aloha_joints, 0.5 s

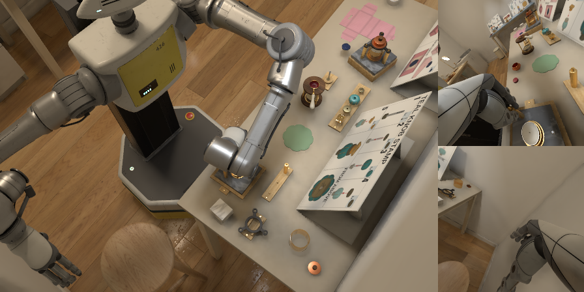R joints -29 78 62 131 90 -88 24, 384 -555 242, 0 0 -100, 100 0 0, 104, tips 9 -10 133, 25 112 135, 7 113 135, -11 113 131. L joints 104 25 -102 90 -62 98 15, 457 19 73, 0 -1 -100, 47 -88 1, 3, tips 17 -39 134, 26 -58 136, 7 -59 135, -11 -46 60. Torso joints 606. Base. Camera 888 -371 1301, -36 26 -89, 71 70 -8
[1.816, 0.436, -1.781, 1.575, -1.087, 1.715, 0.261, 0.03, 0.017, -0.039, 0.134, 0.026, -0.058, 0.136, 0.007, -0.059, 0.135, -0.011, -0.046, 0.060, -0.510, 1.357, 1.078, 2.280, 1.563, -1.528, 0.421, 1.00, 0.009, -0.010, 0.133, 0.025, 0.112, 0.135, 0.007, 0.113, 0.135, -0.011, 0.113, 0.131, 0.606, 0.000, 0.000, 0.000]

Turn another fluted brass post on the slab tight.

[1.929, 0.441, -1.755, 1.906, -1.587, 1.631, -0.394, 0.00, 0.016, -0.052, 0.129, 0.024, -0.049, 0.133, 0.007, -0.054, 0.133, -0.011, -0.046, 0.061, -0.509, 1.359, 1.076, 2.279, 1.563, -1.526, 0.422, 1.00, 0.009, -0.010, 0.133, 0.025, 0.112, 0.135, 0.007, 0.113, 0.135, -0.011, 0.113, 0.131, 0.606, 0.000, 0.000, 0.000]
